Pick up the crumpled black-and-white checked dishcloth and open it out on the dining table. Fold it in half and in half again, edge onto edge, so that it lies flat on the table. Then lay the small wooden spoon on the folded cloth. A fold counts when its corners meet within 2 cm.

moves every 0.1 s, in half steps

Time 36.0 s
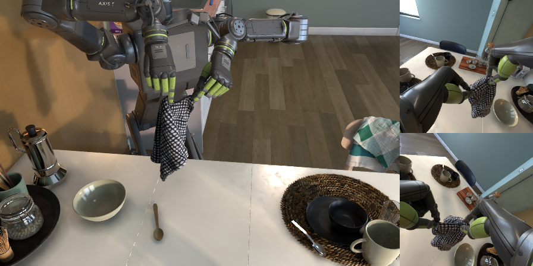C535 R475603439500600500519500402000t516538625i516555626m506545563r490543556l478542551e394552474 L493608449434571476466500594000t514459625i516445627m506455563r490457556l478459551e575591530

hold
hold
hold
hold
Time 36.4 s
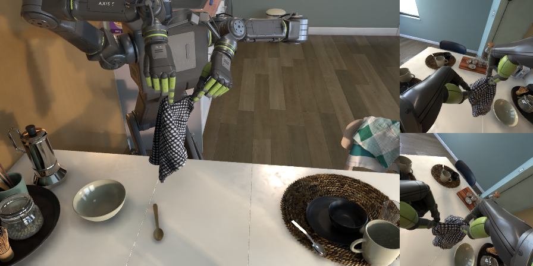C535 R475603439500600500519500402000t516538625i516555626m506545563r490543556l478542551e394552474 L493608449434571476466500594000t514459625i516445627m506455563r490457556l478459551e575591530

hold
hold
hold
hold
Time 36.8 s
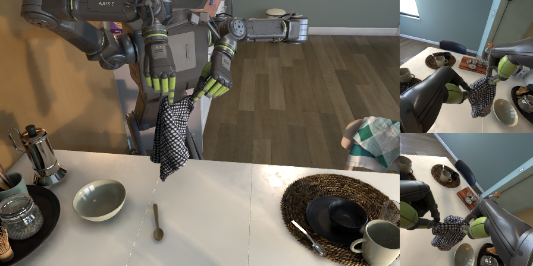C535 R475603439500600500519500402000t516538625i516555626m506545563r490543556l478542551e394552474 L493608449434571476466500594000t514459625i516445627m506455563r490457556l478459551e575591530

hold
hold
hold
hold
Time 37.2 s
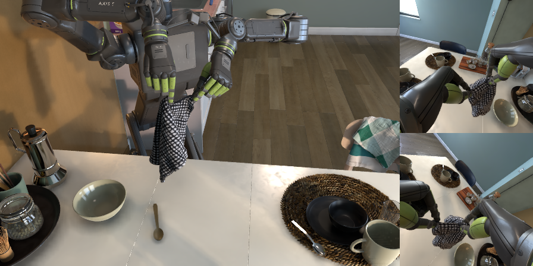C535 R475603439500600500519500402000t516538625i516555626m506545563r490543556l478542551e394552474 L493608449434571476466500594000t514459625i516445627m506455563r490457556l478459551e575591530

hold
hold
hold
hold
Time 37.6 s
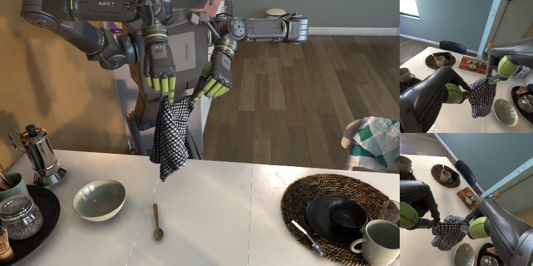C535 R475603439500600500519500402000t516538625i516555626m506545563r490543556l478542551e394552474 L493608449434571476466500594000t514459625i516445627m506455563r490457556l478459551e575591530

hold
hold
hold
hold
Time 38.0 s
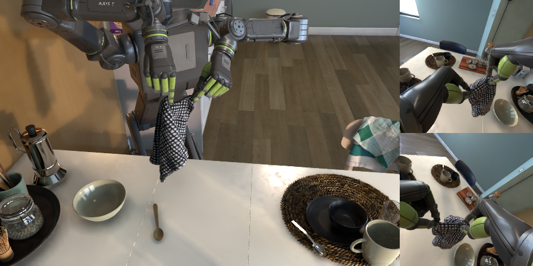C535 R475603439500600500519500402000t516538625i516555626m506545563r490543556l478542551e394552474 L493608449434571476466500594000t514459625i516445627m506455563r490457556l478459551e575591530

Rt504537480i508462478
R500496503t502524489i505476489m500500502r500499502l501499502e501508490
R500494503t500501497i501500497m500499505r500499503l501499503e499514486
R499494502t499488500i499516500m500499510r500499506l500499505e499512489
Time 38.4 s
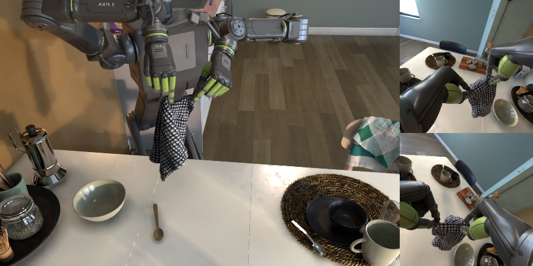C535 R475603439500600500519500402000t516536624i516557626m506544566r490542558l478541553e394553473 L493608449434571476466500594000t514459625i516445627m506455563r490457556l478459551e575591530

R497492500t499486500i499517499r500499505l500499504e498506496 L503496503
R493488502t499485500i499515499 L506494505
R480480499500498500500t500494500i499504499m500500502r500500502l500500502 L518488507500500497500
R465474495500494500500t500499500i500499500m500500502r500500502 L529484509501500493500
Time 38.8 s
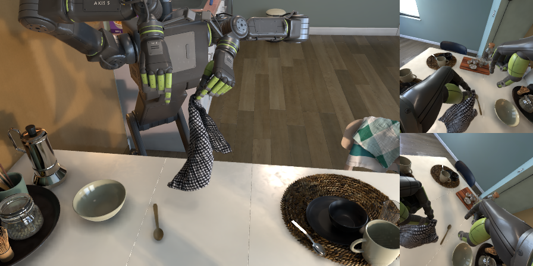C535 R472600438500600500520500402021t515522624i515572625m506543573r490541563l478540557e392554473 L496607449435572476466500594000t514459625i516445627m506455563r490457556l478459551e576591532

R454484490500488500500t500502500r500500502l500500502 L536484507506500484500
R449498489499484502500m500500501r500500502 L537486505509500474500
R448506488499480502500t500501500r500500502l501500501 L537486505511500468500
R451510487500478500500l501500501 L535486505511502468500
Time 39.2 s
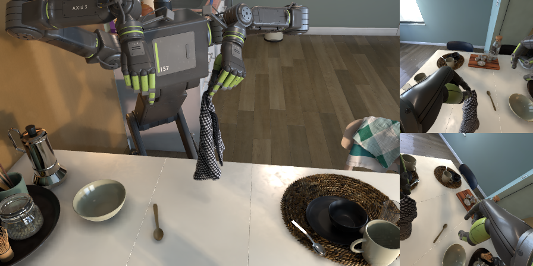C535 R462600435500600500533500406018t515524624i515570625m506543574r490541565l478540558e380560474 L505605450450585482466500594000t514459625i516445627m506455563r490457556l478459551e576585533

R455510491500478500500r500499501 L533486507512502471500
R460508492500480500500l500499501 L530488507510502472500
R470504496500486500500 L525490505508500478500
R481502497500492500500 L517494504506500484500
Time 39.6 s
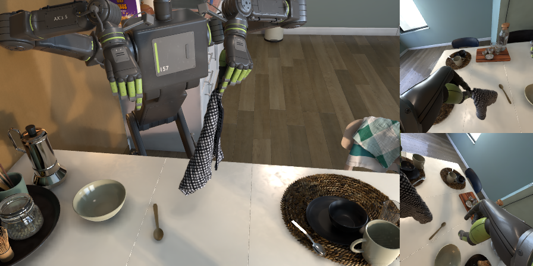C535 R454602433500600500545500410018t515524624i515570625m506543574r490540566l478539559e371568476 L511603451466593489467499594000t514459625i516445627m506455563r490457556l478459551e573578533

R492500501499496502500l501500500 L510496503
L505496504
hold
R500498503500500500500
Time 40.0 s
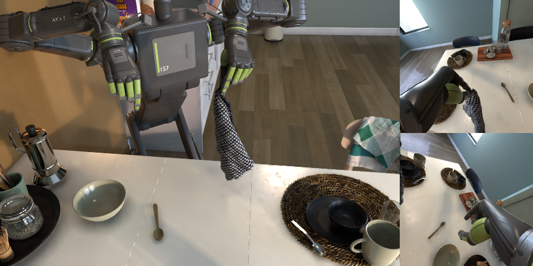C535 R453602433500600499546500411018t515524624i515570625m506543574r490540566l479539559e369569476 L512603451468594489467499595000t514459625i516445627m506455563r490457556l478459551e572577533

R500498503
hold
hold
hold
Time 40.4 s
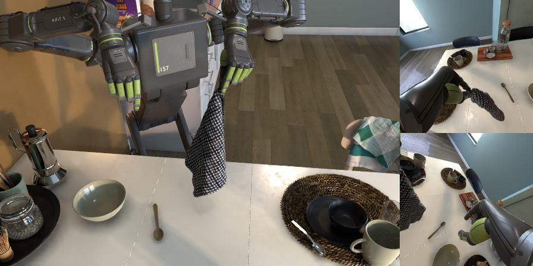C535 R453602433500600500546500411018t515524624i515570625m506543574r490540566l479539559e369569476 L512603451468594489467499595000t514459625i516445627m506455563r490457556l478459551e572577533

hold
hold
hold
hold
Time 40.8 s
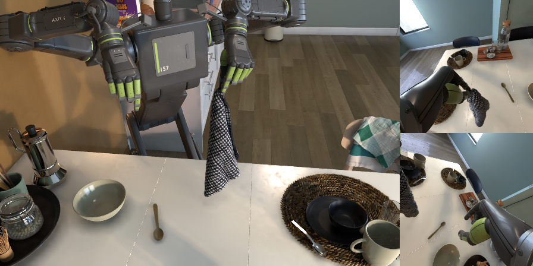C535 R453602433500600500546500411018t515524624i515570625m506543574r490540566l479539559e369569476 L512603451468594489467499595000t514459625i516445627m506455563r490457556l478459551e572577533

hold
hold
hold
hold
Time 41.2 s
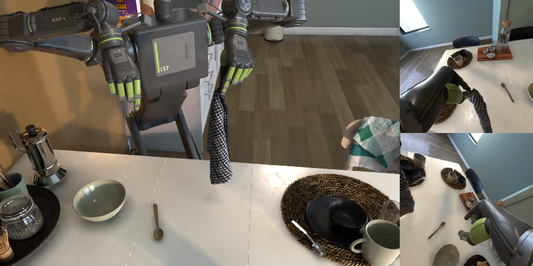C535 R453602433500600500546500411018t515524624i515570625m506543574r490540566l479539559e369569476 L512603451468594489467499595000t514459625i516445627m506455563r490457556l478459551e572577533

hold
hold
hold
hold
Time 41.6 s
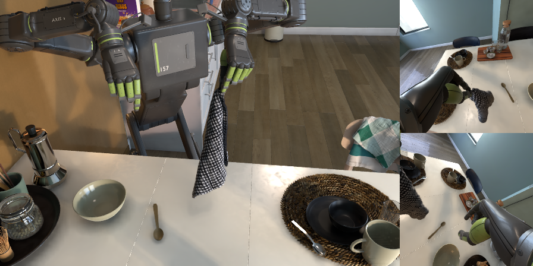C535 R453602433500600500546500411018t515524624i515570625m506543574r490540566l479539559e369569476 L512603451468594489467499595000t514459625i516445627m506455563r490457556l478459551e572577533

hold
hold
hold
hold
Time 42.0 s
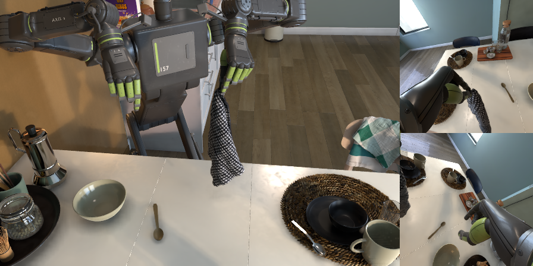C535 R453602433500600500546500411018t515524624i515570625m506543574r490540566l479539559e369569476 L512603451468594489467499595000t514459625i516445627m506455563r490457556l478459551e572577533

hold
hold
hold
hold
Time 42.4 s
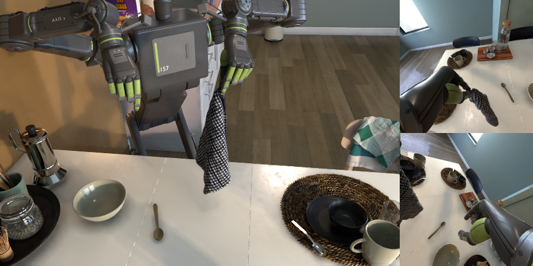C535 R453602433500600500546500411018t515524624i515570625m506543574r490540566l479539559e369569476 L512603451468594489467499595000t514459625i516445627m506455563r490457556l478459551e572577533

hold
hold
hold
hold
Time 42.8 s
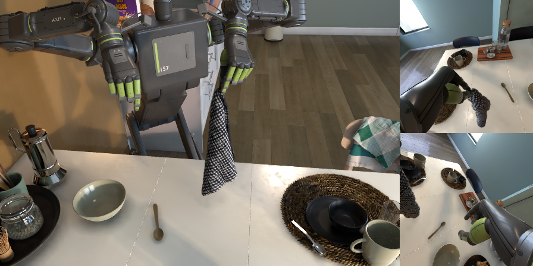C535 R453602433500600500546500411018t515524624i515570625m506543574r490540566l479539559e369569476 L512603451468594489467499595000t514459625i516445627m506455563r490457556l478459551e572577533

hold
hold
hold
hold
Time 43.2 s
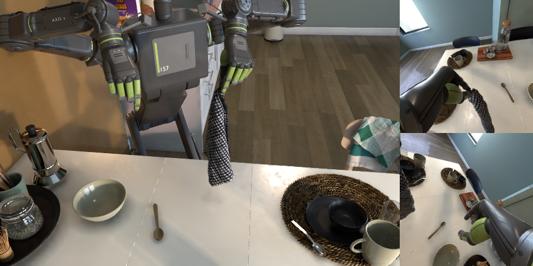C535 R453602433500600500546500411018t515524624i515570625m506543574r490540566l479539559e369569476 L512603451468594489467499595000t514459625i516445627m506455563r490457556l478459551e572577533

hold
hold
hold
hold
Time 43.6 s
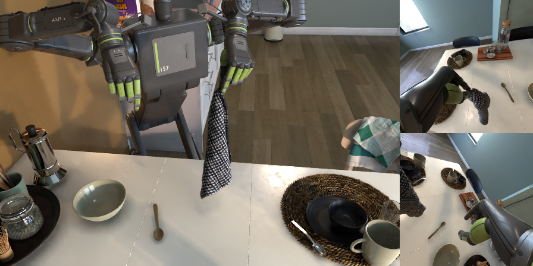C535 R453602433500600500546500411018t515524624i515570625m506543574r490540566l479539559e369569476 L512603451468594489467499595000t514459625i516445627m506455563r490457556l478459551e572577533

hold
hold
hold
hold
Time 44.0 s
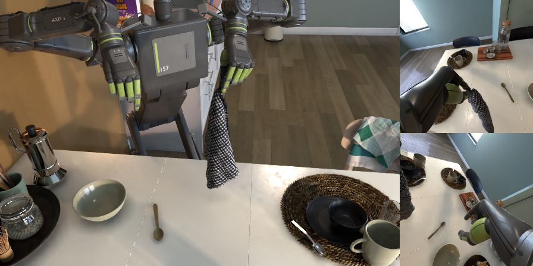C535 R453602433500600500546500411018t515524624i515570625m506543574r490540566l479539559e369569476 L512603451468594489467499595000t514459625i516445627m506455563r490457556l478459551e572577533

hold
hold
hold
hold
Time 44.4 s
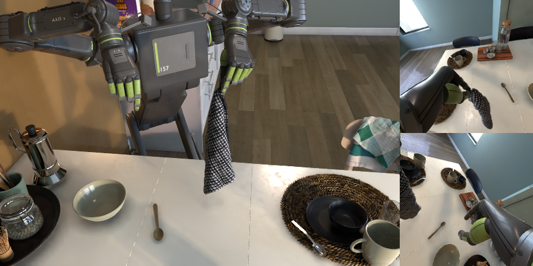C535 R453602433500600500546500411018t515524624i515570625m506543574r490540566l479539559e369569476 L512603451468594489467499595000t514459625i516445627m506455563r490457556l478459551e572577533

hold
hold
hold
hold
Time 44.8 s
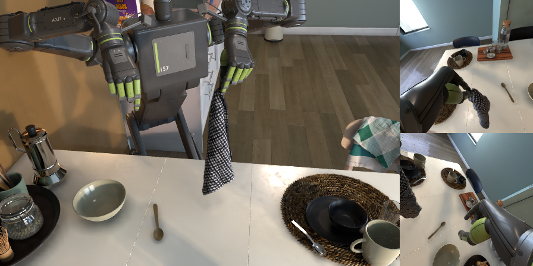C535 R453602433500600500546500411018t515524624i515570625m506543574r490540566l479539559e369569476 L512603451468594489467499595000t514459625i516445627m506455563r490457556l478459551e572577533

hold
hold
hold
hold
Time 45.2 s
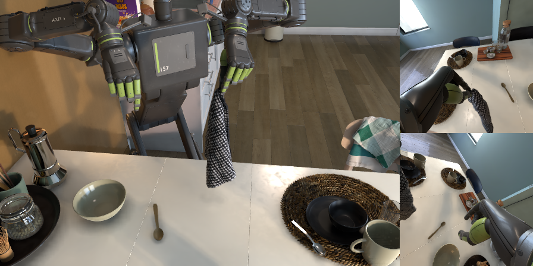C535 R453602433500600500546500411018t515524624i515570625m506543574r490540566l479539559e369569476 L512603451468594489467499595000t514459625i516445627m506455563r490457556l478459551e572577533

hold
hold
hold
hold
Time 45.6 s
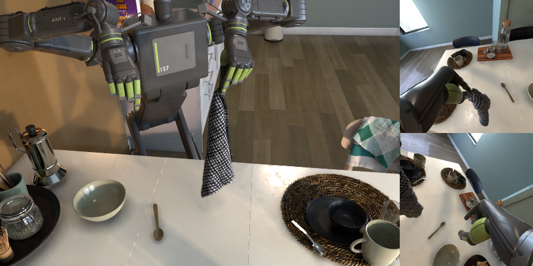C535 R453602433500600500546500411018t515524624i515570625m506543574r490540566l479539559e369569476 L512603451468594489467499595000t514459625i516445627m506455563r490457556l478459551e572577533

hold
hold
hold
hold
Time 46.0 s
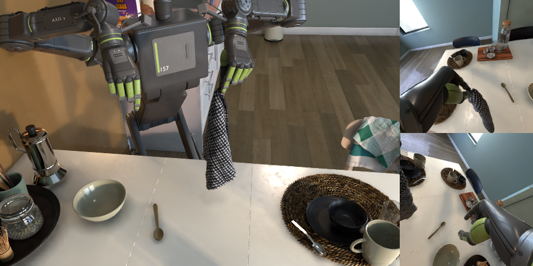C535 R453602433500600500546500411018t515524624i515570625m506543574r490540566l479539559e369569476 L512603451468594489467499595000t514459625i516445627m506455563r490457556l478459551e572577533

hold
hold
hold
hold
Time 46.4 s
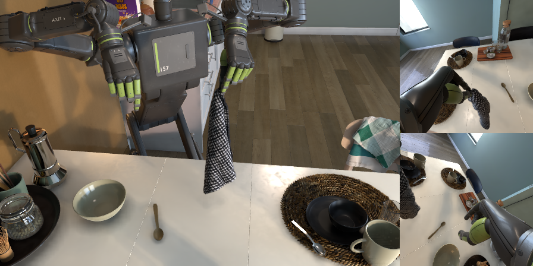C535 R453602433500600500546500411018t515524624i515570625m506543574r490540566l479539559e369569476 L512603451468594489467499595000t514459625i516445627m506455563r490457556l478459551e572577533

hold
hold
hold
hold
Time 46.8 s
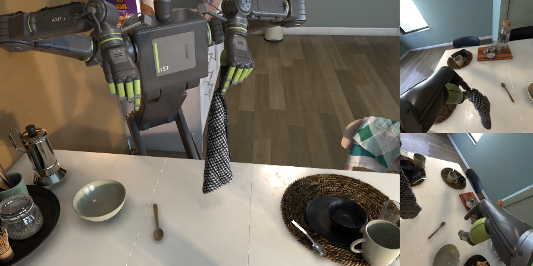C535 R453602433500600500546500411018t515524624i515570625m506543574r490540566l479539559e369569476 L512603451468594489467499595000t514459625i516445627m506455563r490457556l478459551e572577533

hold
hold
hold
hold
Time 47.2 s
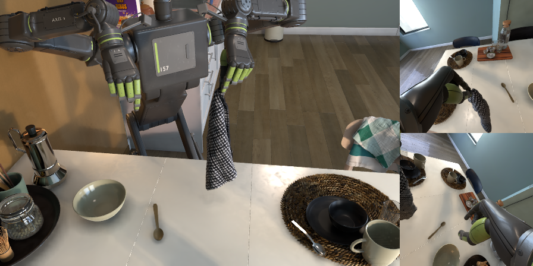C535 R453602433500600500546500411018t515524624i515570625m506543574r490540566l479539559e369569476 L512603451468594489467499595000t514459625i516445627m506455563r490457556l478459551e572577533

hold
hold
hold
hold
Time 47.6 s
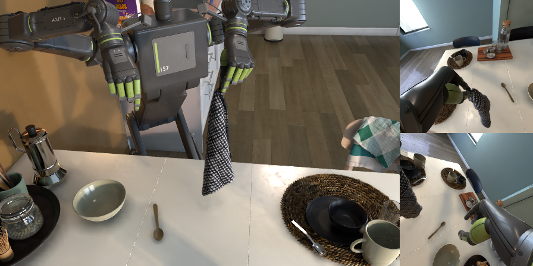C535 R453602433500600500546500411018t515524624i515570625m506543574r490540566l479539559e369569476 L512603451468594489467499595000t514459625i516445627m506455563r490457556l478459551e572577533

hold
hold
hold
hold
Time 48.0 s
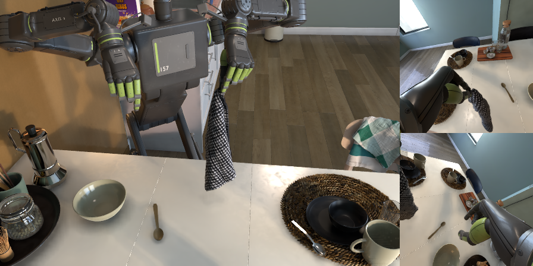C535 R453602433500600500546500411018t515524624i515570625m506543574r490540566l479539559e369569476 L512603451468594489467499595000t514459625i516445627m506455563r490457556l478459551e572577533

hold
hold
hold
hold
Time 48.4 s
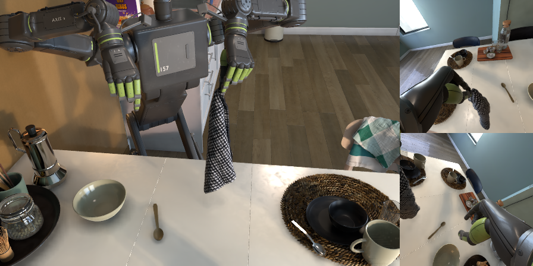C535 R453602433500600500546500411018t515524624i515570625m506543574r490540566l479539559e369569476 L512603451468594489467499595000t514459625i516445627m506455563r490457556l478459551e572577533

hold
hold
hold
hold
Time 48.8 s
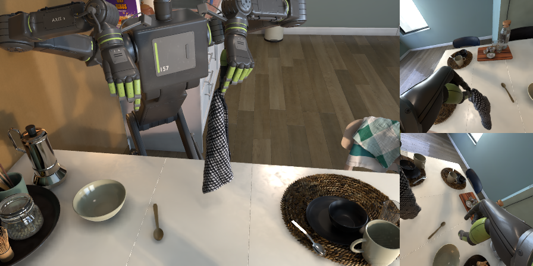C535 R453602433500600500546500411018t515524624i515570625m506543574r490540566l479539559e369569476 L512603451468594489467499595000t514459625i516445627m506455563r490457556l478459551e572577533

hold
hold
hold
hold
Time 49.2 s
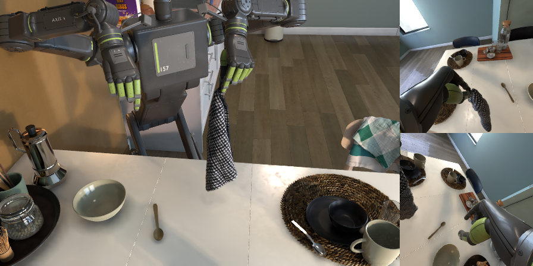C535 R453602433500600500546500411018t515524624i515570625m506543574r490540566l479539559e369569476 L512603451468594489467499595000t514459625i516445627m506455563r490457556l478459551e572577533

hold
hold
hold
hold
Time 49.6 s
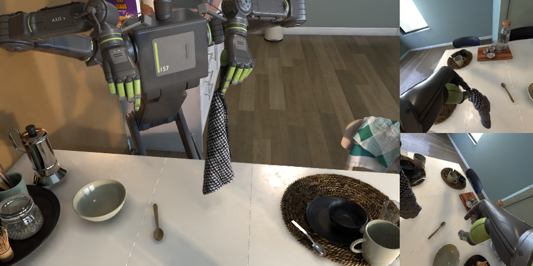C535 R453602433500600500546500411018t515524624i515570625m506543574r490540566l479539559e369569476 L512603451468594489467499595000t514459625i516445627m506455563r490457556l478459551e572577533

hold
hold
hold
hold
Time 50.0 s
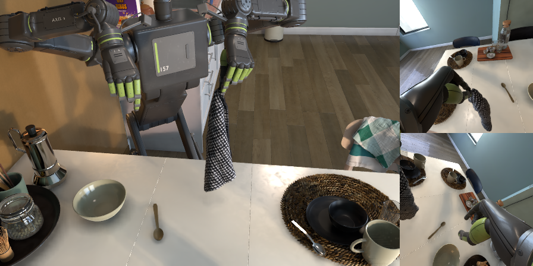C535 R453602433500600500546500411018t515524624i515570625m506543574r490540566l479539559e369569476 L512603451468594489467499595000t514459625i516445627m506455563r490457556l478459551e572577533

hold
hold
hold
hold
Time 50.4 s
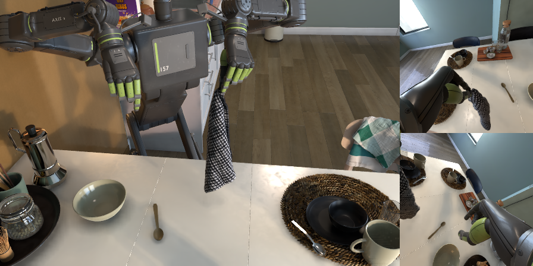C535 R453602433500600500546500411018t515524624i515570625m506543574r490540566l479539559e369569476 L512603451468594489467499595000t514459625i516445627m506455563r490457556l478459551e572577533

hold
hold
hold
hold
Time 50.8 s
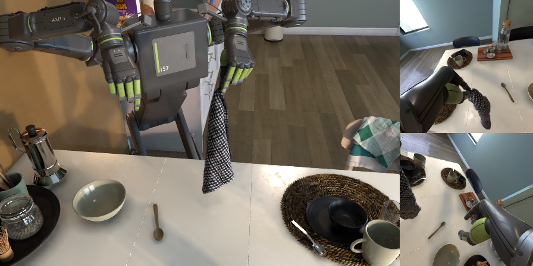C535 R453602433500600500546500411018t515524624i515570625m506543574r490540566l479539559e369569476 L512603451468594489467499595000t514459625i516445627m506455563r490457556l478459551e572577533

hold
hold
hold
hold
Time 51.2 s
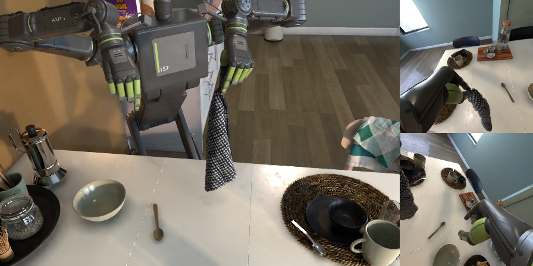C535 R453602433500600500546500411018t515524624i515570625m506543574r490540566l479539559e369569476 L512603451468594489467499595000t514459625i516445627m506455563r490457556l478459551e572577533

hold
hold
hold
hold
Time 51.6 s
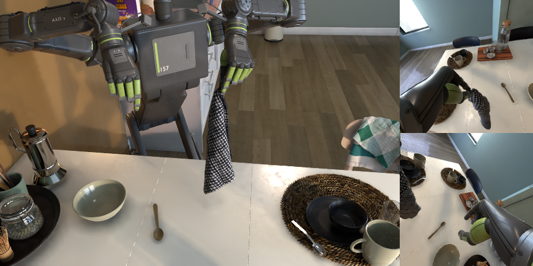C535 R453602433500600500546500411018t515524624i515570625m506543574r490540566l479539559e369569476 L512603451468594489467499595000t514459625i516445627m506455563r490457556l478459551e572577533

hold
hold
hold
hold
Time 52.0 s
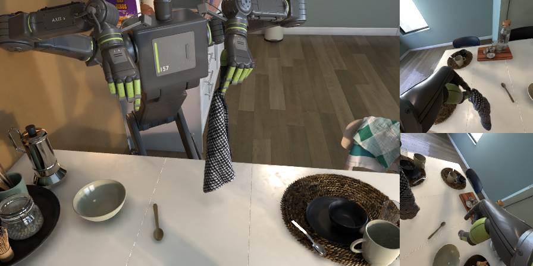C535 R453602433500600500546500411018t515524624i515570625m506543574r490540566l479539559e369569476 L512603451468594489467499595000t514459625i516445627m506455563r490457556l478459551e572577533

hold
hold
hold
hold
